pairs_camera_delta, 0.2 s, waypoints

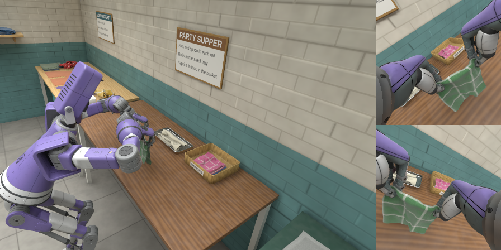R -230 105 1337, -2 81 59, 94 -18 28, 0, tips 14 35 124, 17 51 125, 4 50 124, -12 47 121. L -279 51 1432, 6 93 36, -96 15 -23, 0, tips 16 -35 125, 21 -50 125, 5 -50 125, -13 -47 122. Base. Camera 937, 7 -88 -46

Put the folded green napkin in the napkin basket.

R: position x=+1 y=+1 z=+0 thumb thumb_x=+3 thumb_y=+23 thumb_z=-9 index index_x=+2 index_y=-15 index_z=-6 middle middle_x=+0 middle_y=-5 middle_z=-3 ring ring_x=+0 ring_y=+0 ring_z=+0 | L: position x=+0 y=+0 z=+0 rotation rx=+0.0 ry=+0.0 rz=+0.1 thumb thumb_x=+1 thumb_y=-25 thumb_z=-10 index index_x=-2 index_y=+14 index_z=-6 middle middle_x=-1 middle_y=+5 middle_z=-3 ring ring_x=+0 ring_y=+0 ring_z=+0 | base forward=+19 left=-33 turn_left=+1.4
